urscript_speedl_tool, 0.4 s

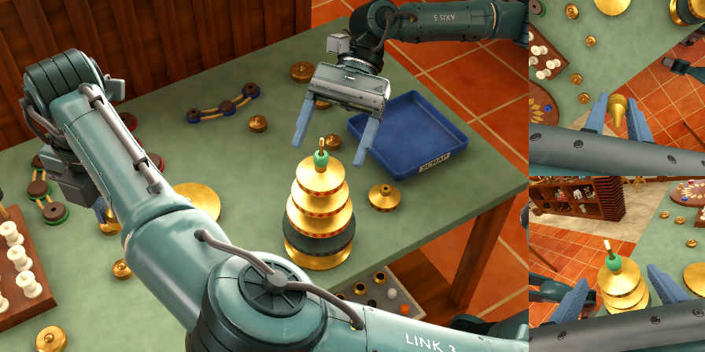R 61 679 612, -37 50 -78, -90 0 43, 86. L -208 596 439, 1 100 0, 92 -1 -39, 27. Base. Camera 891, -4 77 64, 100 5 0

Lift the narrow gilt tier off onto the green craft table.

speedl(in_tool([-0.005, -0.003, 0.077, 0.00, 0.00, 0.00]), a=5) # right
rq_move(57) # right
speedl(in_tool([0.000, 0.000, 0.000, 0.00, 0.00, 0.00]), a=5) # left
rq_move(255) # left
set_base([0.000, 0.000, 0.000])
